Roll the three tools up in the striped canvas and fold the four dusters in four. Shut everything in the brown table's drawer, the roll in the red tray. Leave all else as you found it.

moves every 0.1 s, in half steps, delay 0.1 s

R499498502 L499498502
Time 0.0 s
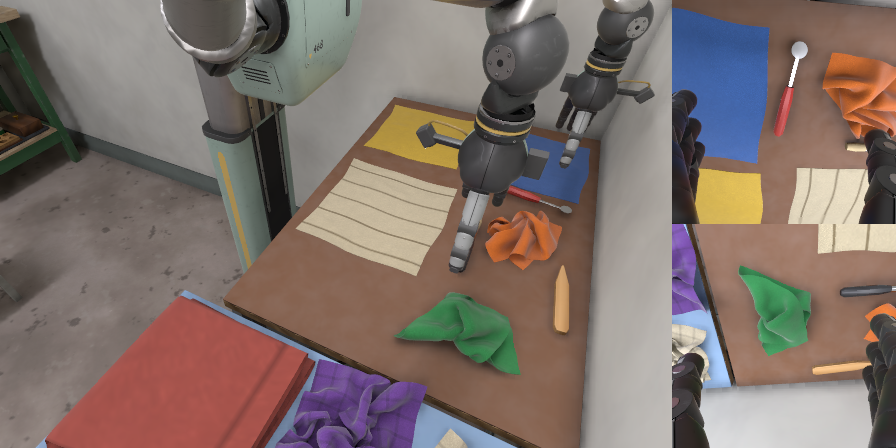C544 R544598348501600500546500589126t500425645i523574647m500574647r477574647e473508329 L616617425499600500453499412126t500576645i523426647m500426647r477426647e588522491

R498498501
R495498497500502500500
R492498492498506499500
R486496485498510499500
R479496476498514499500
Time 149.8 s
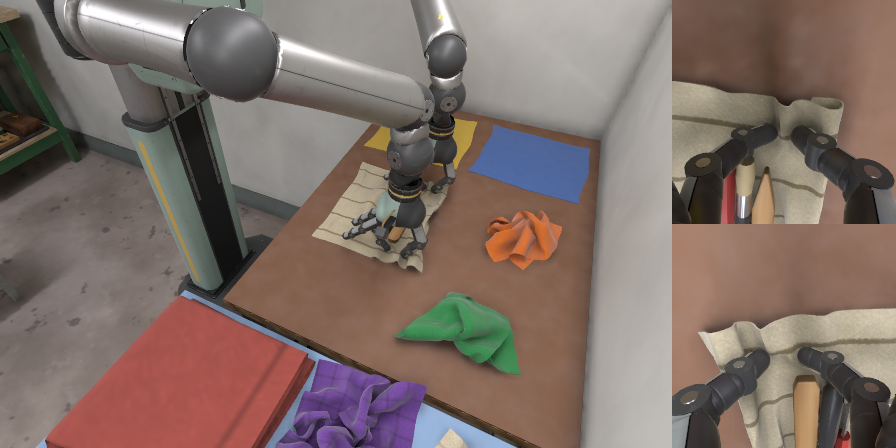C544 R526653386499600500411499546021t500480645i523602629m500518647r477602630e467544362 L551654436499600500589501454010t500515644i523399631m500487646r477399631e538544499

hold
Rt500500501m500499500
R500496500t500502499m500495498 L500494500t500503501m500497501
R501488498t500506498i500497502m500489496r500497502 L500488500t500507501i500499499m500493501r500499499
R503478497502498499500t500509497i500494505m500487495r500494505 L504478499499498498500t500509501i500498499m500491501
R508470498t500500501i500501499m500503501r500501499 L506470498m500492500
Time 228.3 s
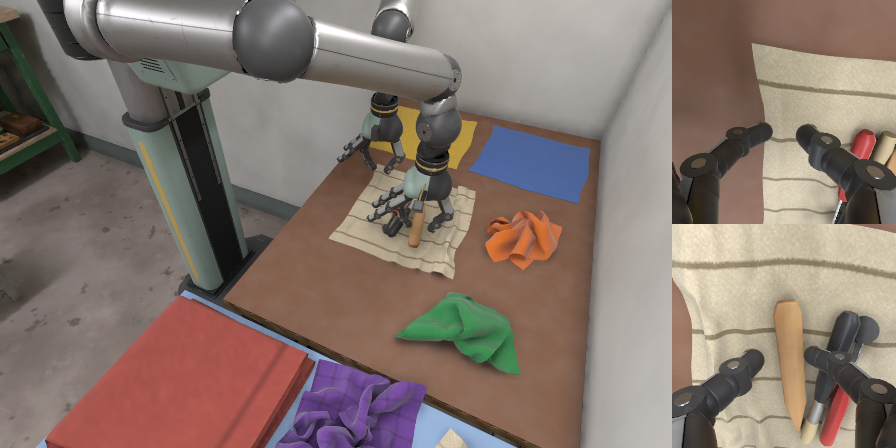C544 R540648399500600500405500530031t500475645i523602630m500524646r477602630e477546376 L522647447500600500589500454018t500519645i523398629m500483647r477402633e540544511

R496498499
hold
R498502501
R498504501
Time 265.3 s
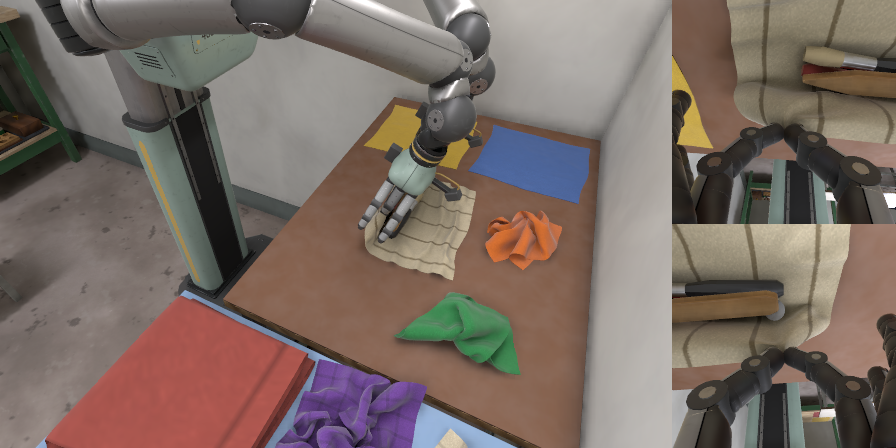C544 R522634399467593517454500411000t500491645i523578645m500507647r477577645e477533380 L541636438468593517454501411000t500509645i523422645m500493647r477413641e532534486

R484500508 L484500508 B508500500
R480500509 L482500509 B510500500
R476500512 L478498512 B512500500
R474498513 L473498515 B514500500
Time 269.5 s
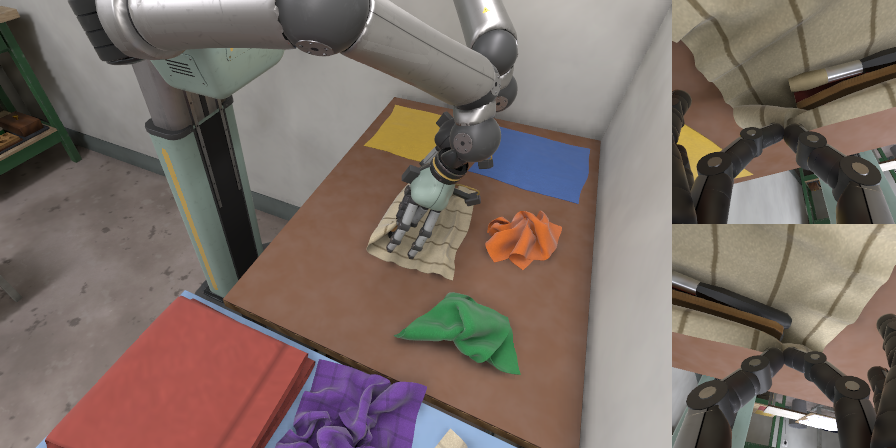C544 R530640395463591519492517402000t500491645i523578645m500506647r477577645e492533366 L548641433462591520425482437000t500509645i523422645m500493647r477413641e552535482

R507512496506488498500 L508512498495512503500
R506508498504492499500 L506508498497510503500
R500502500502496499500 L501504498
L498500501
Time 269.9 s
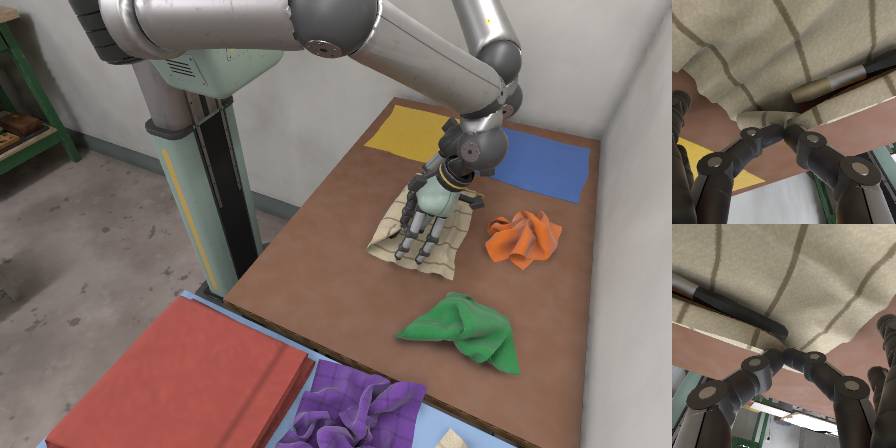C544 R532642394461590520500522402000t500491645i523578645m500506647r477577645e494535370 L550643433461590520420478444000t500509645i523422645m500493647r477413641e551537478

R498498501
hold
hold
hold
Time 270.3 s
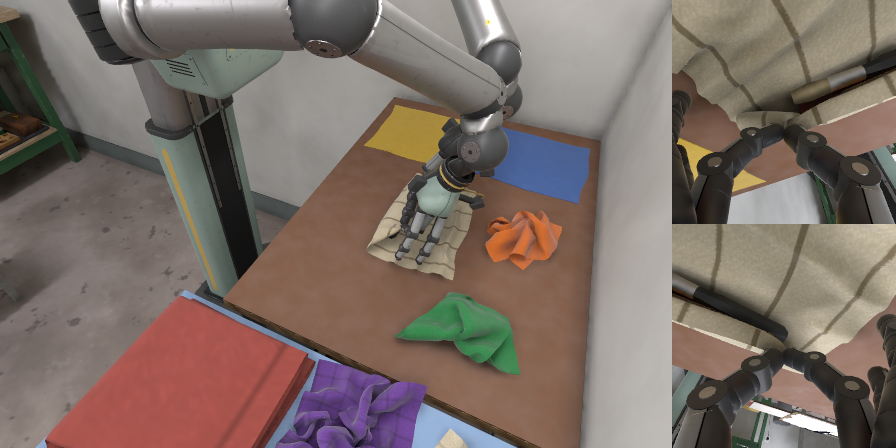C544 R532642394461590520500522402000t500491645i523578645m500506647r477577645e494535370 L550643433461590520420478444000t500509645i523422645m500493647r477413641e551537478

L498498501
hold
hold
hold
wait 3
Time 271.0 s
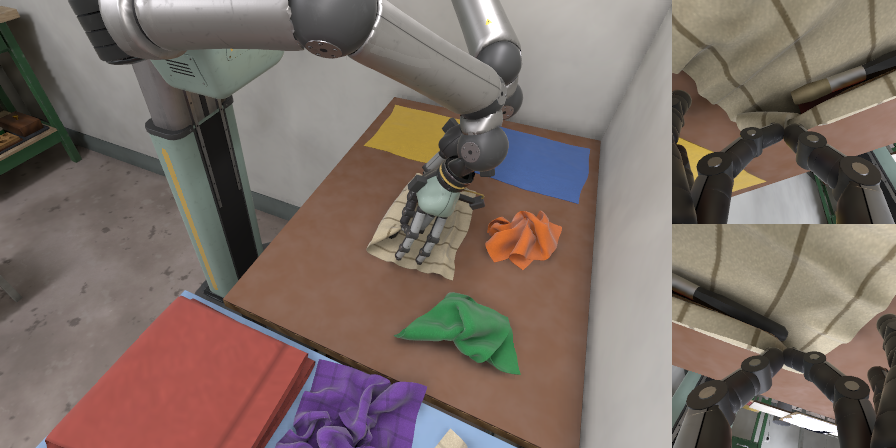C544 R532642394461590520500522402000t500493644i523578645m500503646r477577645e494535370 L550643433461590520420478444000t500509645i523422645m500493647r477413641e551537478

hold
hold
R498500501498502501500 L498500501500498500500
R498502499498506499500 L500502500501494498500
R499504498495510497500 L500502500503490495500
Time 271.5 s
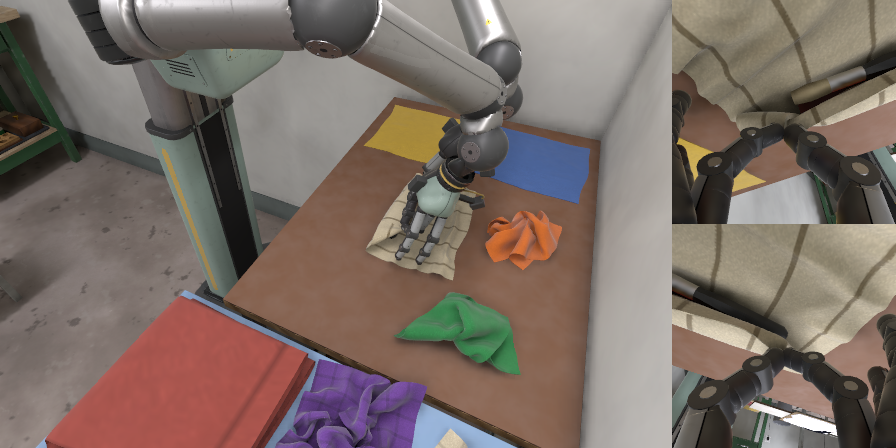C544 R532642394461590520499521402000t500493644i523578645m500504646r477577645e495535370 L550643432461590520421478443000t500509645i523422645m500493647r477413641e551537478

R499504498493512498500 L502502499502488493500
R500504500492514500500 L502504499502488493500
R500504500491514498500 L500504500502486493500
R500504500493512498500 L500504500502486491500
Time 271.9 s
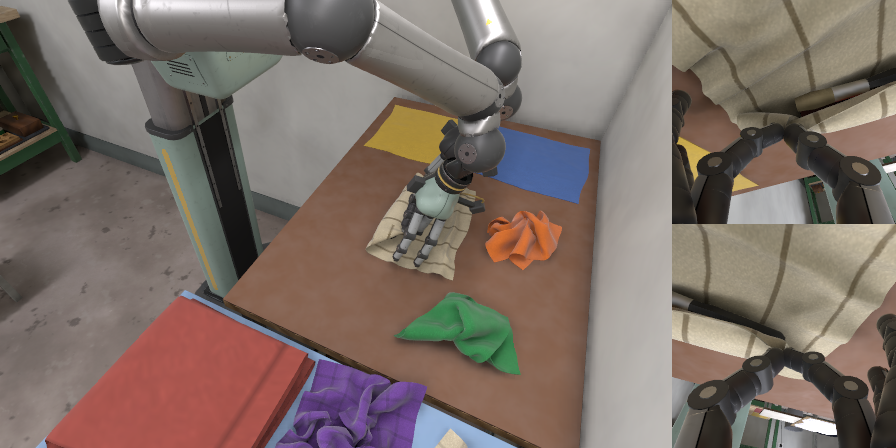C544 R532644393464591519491517402000t500493644i523578645m500504646r477577645e494536368 L551645432464591519425483436000t500509645i523422645m500493647r477413641e551538479

R500504500493512498500 L500504500502488491500
R500504500493514498500 L500506500502488493500
R498504501493514498500 L500506500502486493500
R498504501493512496500 L500504500502486491500
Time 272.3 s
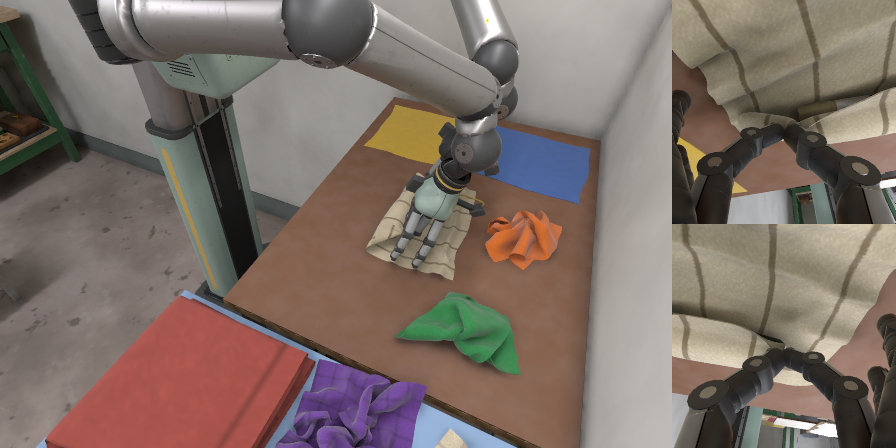C544 R533645393467593518481512403000t500493644i523578645m500504646r477577645e493537366 L552646432467593517431489429000t500509645i523422645m500493647r477413641e552539481

R498504501493512496500 L500504500500488492500
R498504501493514496500 L498504501500488492500
R498506501493514496500 L498504501500486492500
R498506501493512496500 L498504501500486492500
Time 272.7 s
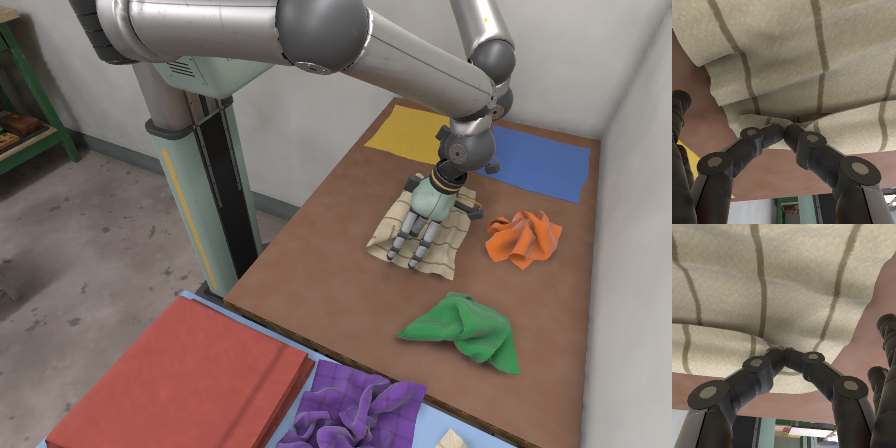C544 R533646393471595516471507404000t500493644i523578645m500504646r477577645e491537363 L552647431471595515438493422000t500508645i523422645m500493647r477413641e553540483

R498504501493512498500 L498504501502488493500
R498502501493510498500 L499504502500490494500
R496502501495508497500 L499502502501492496500
hold
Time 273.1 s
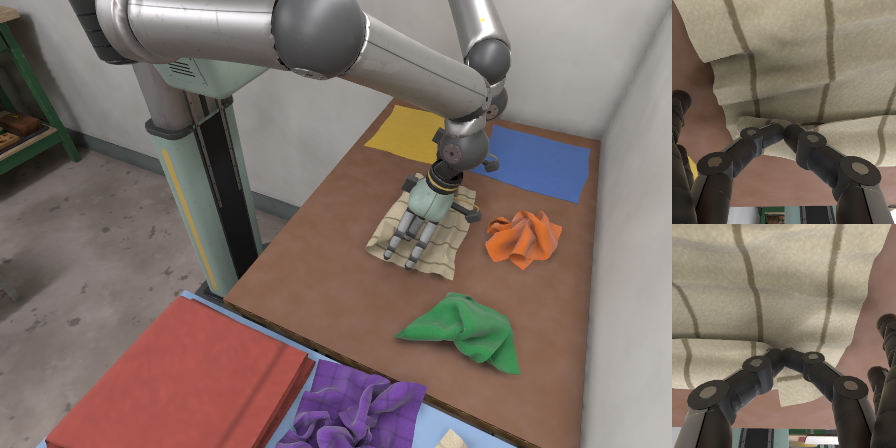C544 R533648393475596513463503407000t500493644i523578645m500504646r477577645e491538362 L552649431475596513445497416000t500508645i523422645m500493647r477413641e554540485

hold
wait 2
Rt500510494i500505498m500483490r500505498 Lt500489494i500495498m500520489r500496497
Rt500499498i500514492m500498497r500512494 Lt500500498i500485492m500505496
Rt500490500i500517490m500511500r500519489 Lt500509499i500483490m500492499r500490492
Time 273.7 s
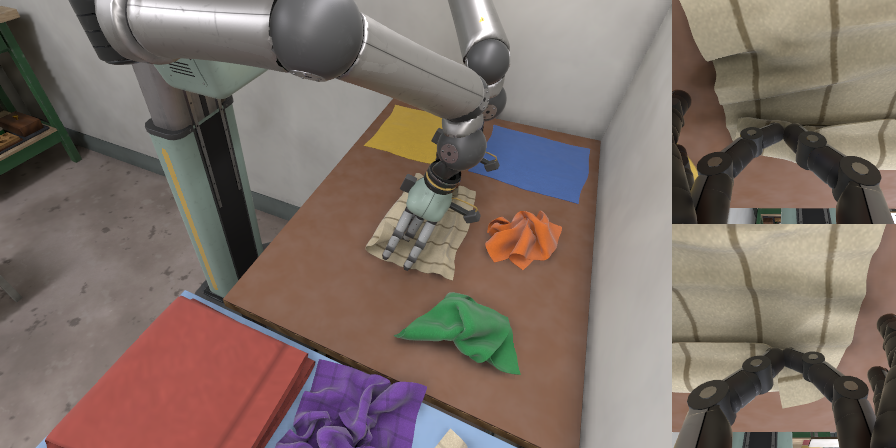C544 R533648393476596513461502408000t500493644i523579645m500504646r477578645e490538361 L552649432475596513447498415000t500509645i523422645m500493647r477412641e554541485

Rt500489501i500519487m500513501r500517489 Lt500510500i500487492m500489500r500489492
Rr500513491 Lt500511500i500487490m500487500
Ri500509493r500509493 Lt500506501i500490492m500493501
Lm500498500r500496497
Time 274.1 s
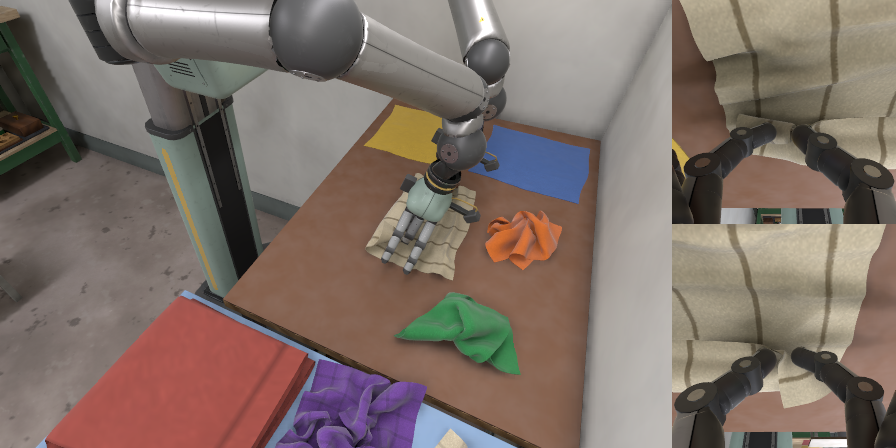C544 R533648393476596513461502408014t500484645i523599633m500515646r477597634e490538361 L552649432475596513447498415015t500517645i523405635m500484646r477405636e554541485

Lr500496496
Lr500496496
Lt500499500
Lr500498498
hold
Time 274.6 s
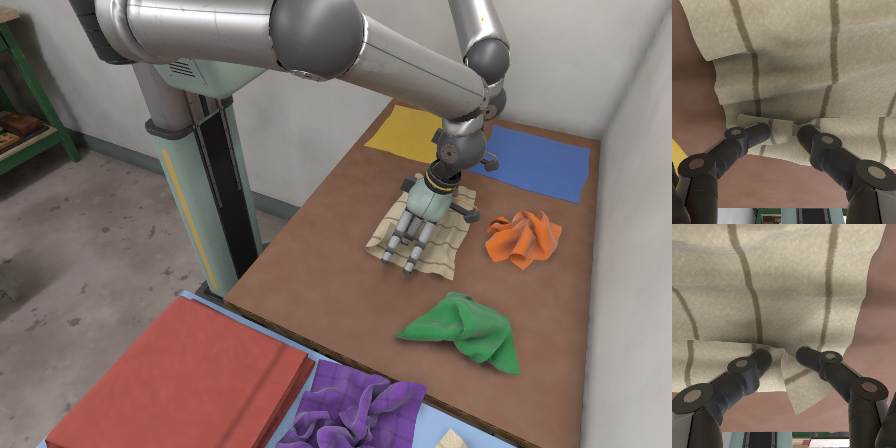C544 R533648393476596513461502408018t500481645i523602630m500517647r477602630e490538361 L552649432475596513447498415020t500520645i523398629m500482646r477402633e554541485

Lr500495496
hold
hold
hold
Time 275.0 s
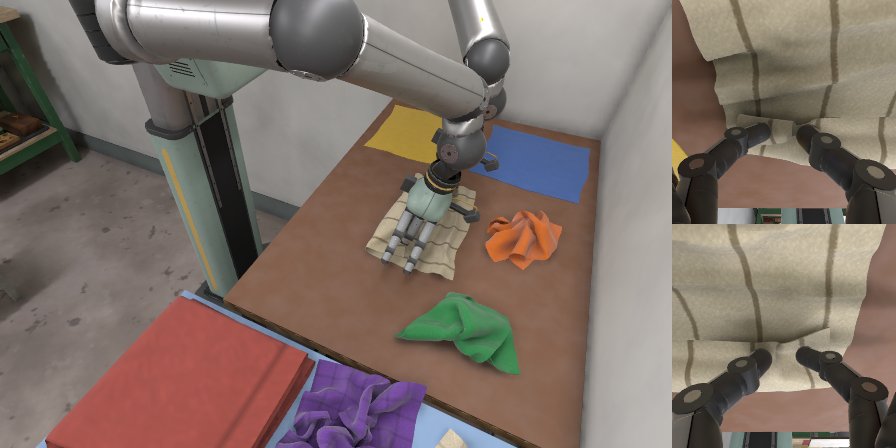C544 R533648393476596513461502408018t500481645i523602630m500517647r477602629e490538361 L552649432475596513447498415019t500519645i523398629m500482646r477401632e554541485

Lr500498498
hold
R500498500 L500498500499500498500
R505496495497502497500 L506496498499498496500r500498498
R512492491497504495500 L514492496498494492500r500497497
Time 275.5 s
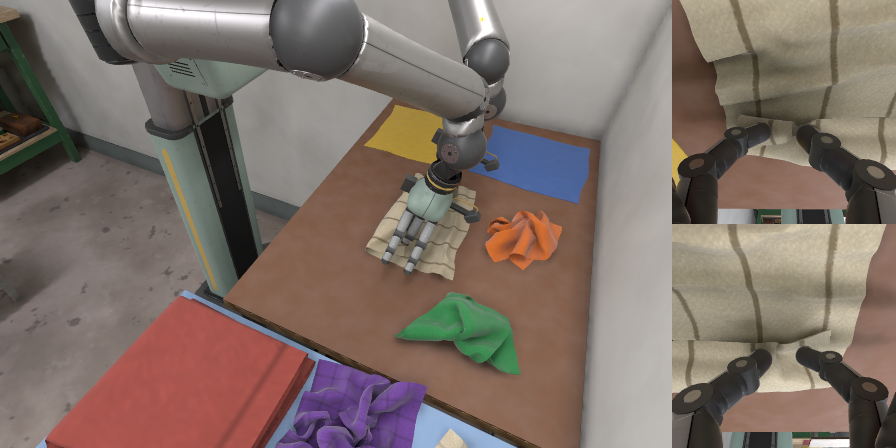C544 R534648393476596512461502408018t500481645i523602630m500517647r477602629e490538362 L553649431476596513447498415019t500519645i523398629m500482646r477400631e554541485

R517488485494506491500 L521488493495492489500
R520486482491508488500 L525486492495494487500
R523484484492508486500 L525484492494494485500
R521486484493506487500 L522484490492494486500
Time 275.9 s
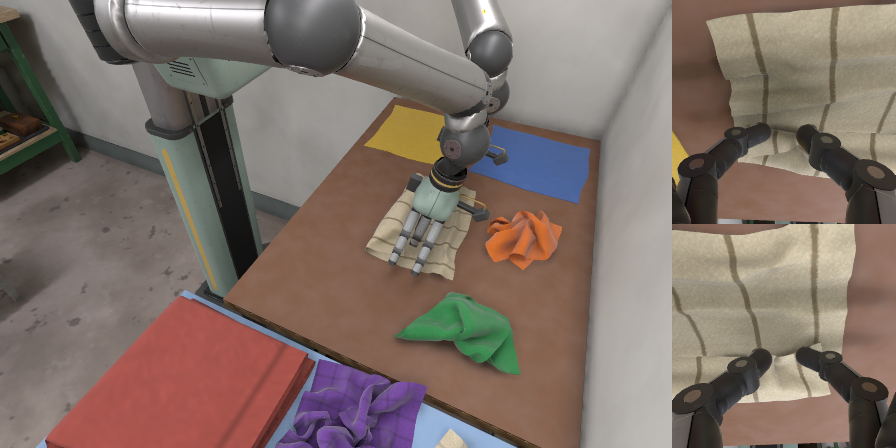C544 R538646389484598508457500410018t500481645i523602630m500517647r477602629e489536360 L558647430484598509451500413019t500519645i523397629m500482646r477399631e554539487

R513488488493504489500 L514488492495494489500
R509492494496504493500 L510492497498496492500
R503494497497502497500
L500498500
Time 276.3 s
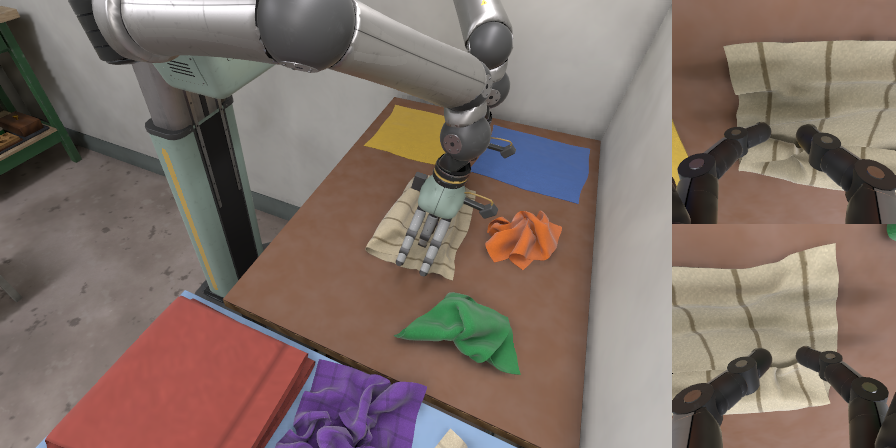C544 R542644387490599505454500411018t500481645i523602630m500517647r477602629e488534359 L562645428491599505454500411019t500519645i523397629m500482646r477399631e555537489

R498498501 L498498501
hold
hold
hold
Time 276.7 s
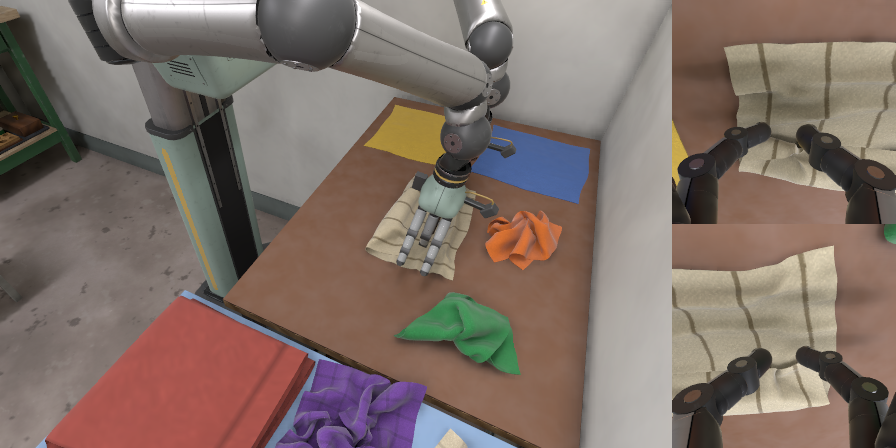C544 R542643387490599505454500411018t500481645i523602630m500517647r477602629e488534359 L562645428491599505454500411019t500519645i523397629m500482646r477400631e555537489

L500498500
R505500497499500498500 L508498498498500499500
R516500490498500494500 L517500494497500495500
R527502485496500493500 L528504489496500491500
R532506481496500491500 L535508485496500491500
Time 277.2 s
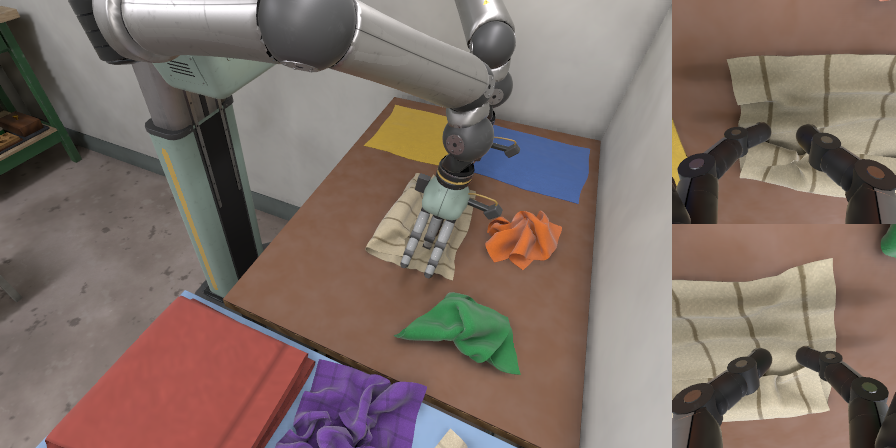C544 R544644385493600504454500411018t500481645i523602630m500517647r477602629e488535359 L565645427493600504454500411019t500519645i523397629m500482646r477400631e555537489

R534514481496500491500 L536514487496496491500
R532520479496500493500 L534518487496492493500
R521520484497500495500 L522518490497494495500
R512516491497500495500 L513516495497496497500
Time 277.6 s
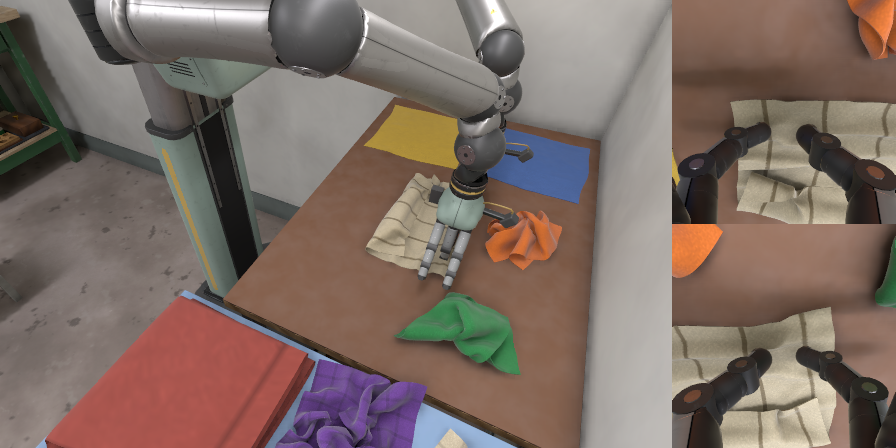C544 R552648381498600501454500411018t500481645i523602630m500517647r477602629e490537362 L573649424499600501457500410019t500519645i523397629m500482646r477400631e554539487

R505508497 L504508499
L501502502499498498500
R498498501 L498498501
hold
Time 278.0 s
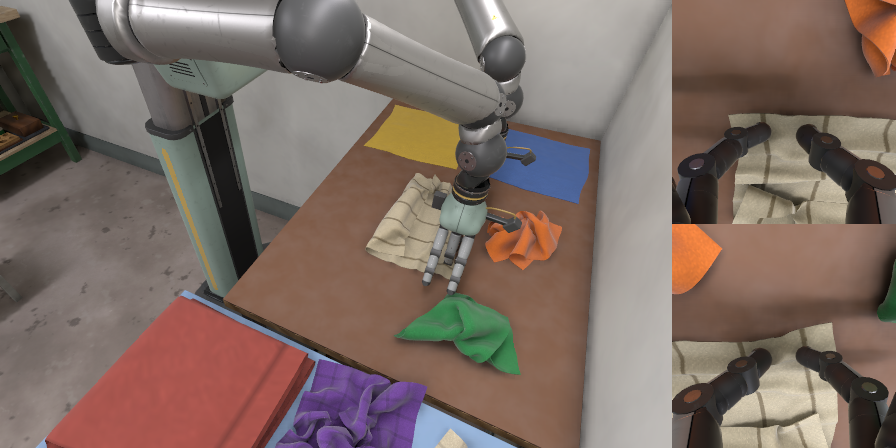C544 R554649380500600500454500411018t500481645i523602630m500517647r477602629e491539362 L574650423500600500459500409019t500519645i523397629m500482646r477400631e554541486

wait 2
R500502506500502500500 L496504501
R501508510500506500500 L496508501500498500500
R502510514500508500500 L496510501
R503508512500506500500 L496508499500498500500
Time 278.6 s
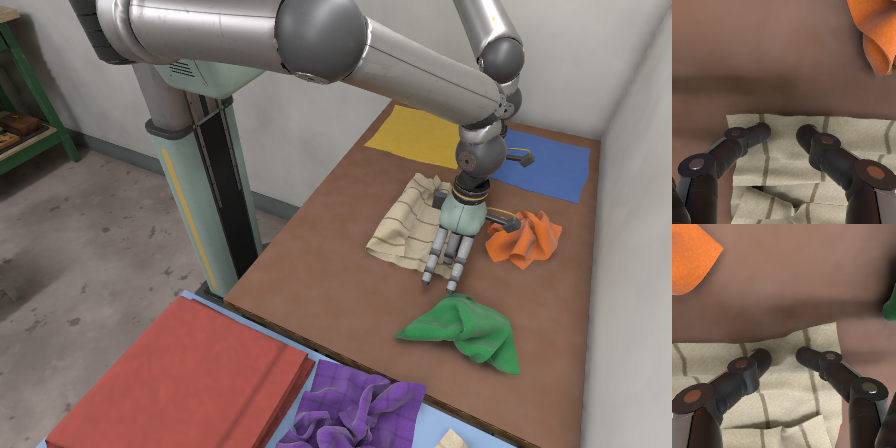C544 R554650381500600500452500412018t500481645i523602630m500517647r477602629e492540363 L574651423500600500459500409019t500519645i523397629m500482646r477400631e554542486

R502504508
hold
hold
hold
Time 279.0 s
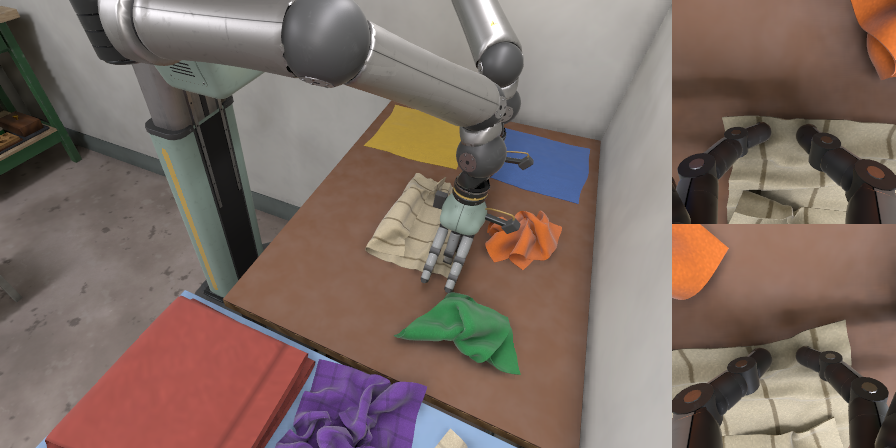C544 R555652383500600500450500414018t500481645i523602630m500517647r477602629e492541364 L573653423500600500460500408019t500519645i523397629m500482646r477400631e554543485

hold
R496500501 L498502501
R496502501 L498504501
R498504501 L499504502
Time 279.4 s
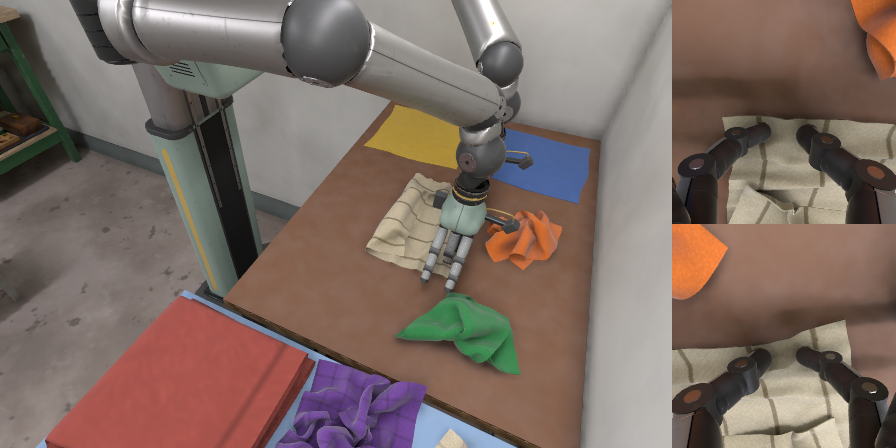C544 R555652383500600500450500414018t500481645i523602630m500517647r477602629e492541364 L574653423500600500460500408019t500519645i523397629m500482646r477400631e554543485

R498504501 L499502502
R498504501 L498504501
R498504501 L498504501
Rt500499500 L499504502
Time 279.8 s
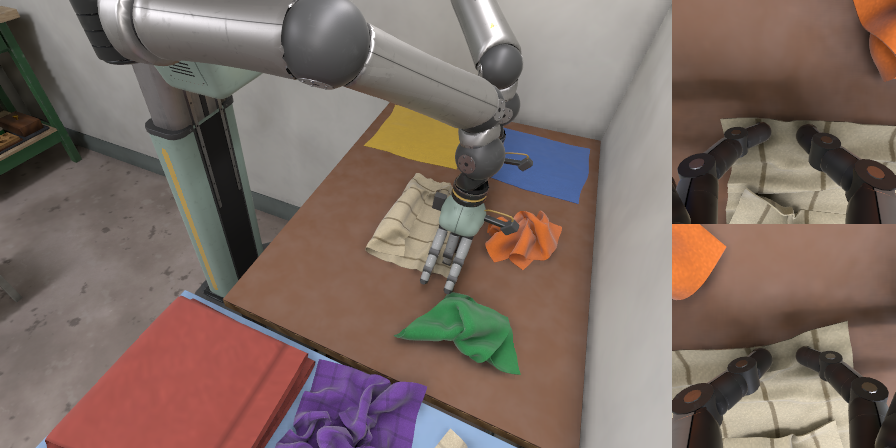C544 R555653383500600500450500414018t500482645i523602630m500517647r477602629e493542364 L574654423500600500460500408019t500519645i523397629m500482646r477400631e554544485

L499504502t500501500
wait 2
R498504501t500502501m500497500 L498504501t500498500m500502500r500498498
R499504502t500504501m500495500 L496504499t500496500m500505500
R499504504m500495500 L495504497
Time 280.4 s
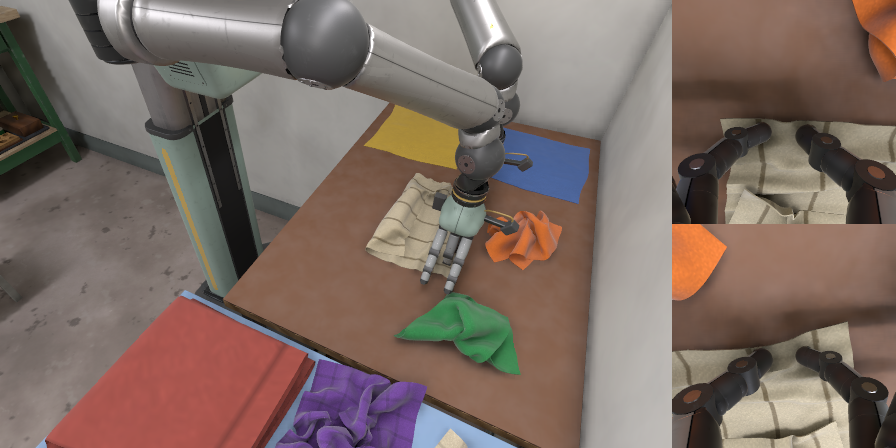C544 R555653383500600500450500414016t500482645i523602630m500516647r477602629e493542365 L573654423500600500460500408017t500518644i523397629m500483646r477400631e554544485

R499504504500502500500t500505500m500495500 L495504497t500496500m500504500
R499504504t500505500m500494500 L495504497t500496500m500504500
R499504504t500505500 L495504495m500504501
R500504506t500505500m500494500 Lt500497501m500504501
